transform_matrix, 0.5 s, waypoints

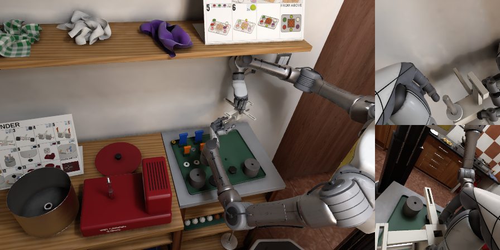R 646 -162 1078, -2 0 -100, -74 67 2, 18, tips 15 28 133, 18 77 135, 7 48 68, -11 46 60. L 657 -111 1008, -28 -94 20, -96 29 1, 28, tips 14 -20 134, 16 -81 136, 7 -47 76, -11 -43 68. Base. Camera 176 842 1915, 46 -58 -67, -74 -67 7
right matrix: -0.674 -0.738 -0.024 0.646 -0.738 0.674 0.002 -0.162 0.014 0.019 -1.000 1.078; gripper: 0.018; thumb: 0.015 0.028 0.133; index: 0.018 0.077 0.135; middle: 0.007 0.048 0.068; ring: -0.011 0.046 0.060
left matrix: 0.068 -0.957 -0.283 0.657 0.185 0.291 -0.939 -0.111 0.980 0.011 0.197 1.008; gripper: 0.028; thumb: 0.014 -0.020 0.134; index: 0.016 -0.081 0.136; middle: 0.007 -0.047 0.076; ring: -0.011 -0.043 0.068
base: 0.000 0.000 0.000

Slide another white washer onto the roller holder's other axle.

right matrix: -0.458 -0.888 -0.025 0.646 -0.889 0.459 0.000 -0.159 0.011 0.022 -1.000 1.104; gripper: 0.004; thumb: 0.022 0.069 0.115; index: 0.023 0.034 0.116; middle: 0.007 0.049 0.068; ring: -0.011 0.046 0.061
left matrix: -0.061 -0.933 -0.356 0.653 -0.172 0.361 -0.917 -0.027 0.983 0.006 -0.183 0.989; gripper: 0.026; thumb: 0.013 -0.021 0.134; index: 0.016 -0.080 0.136; middle: 0.007 -0.047 0.080; ring: -0.011 -0.044 0.071
